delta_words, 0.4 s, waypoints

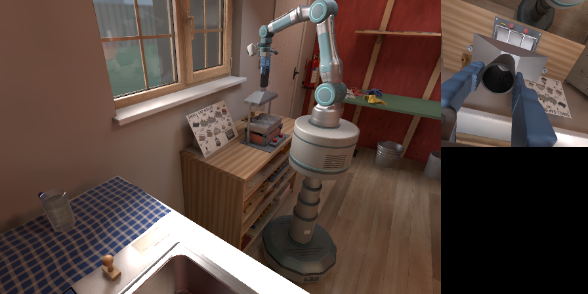R 293 325 1655, 0 100 1, -59 0 -80, 56. Base. Camera 822, 0 48 88, 100 -1 0

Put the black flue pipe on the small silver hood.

R left 8 down 6 near 2 tipnear 1 close 9 B500500500
